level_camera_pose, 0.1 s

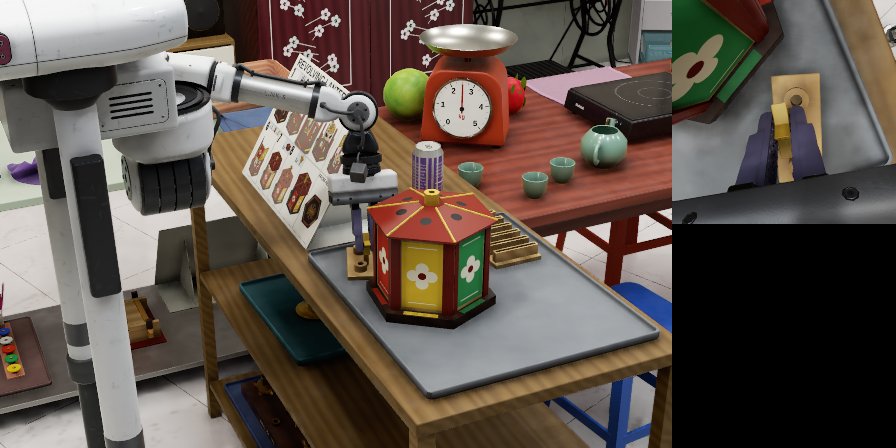R 32 838 1647, 4 96 -27, -99 0 -16, 12. Base. Camera 894, -1 44 90, 100 2 0
R508709662504596473401500484012 B500500500

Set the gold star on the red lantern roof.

R508709662504596473401500484000
